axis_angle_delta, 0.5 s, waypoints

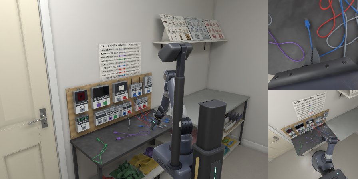R 490 -39 24, 41 24 -88, 51 -86 0, 2. Base. Camera -828 842 820, 85 -46 -27, -48 -88 0

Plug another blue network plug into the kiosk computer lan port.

position: 0.2 0.3 0.0; rotation: 0.49 0.83 0.24 14.7; gripper: 0.0
base: 0.0 0.0 0.0
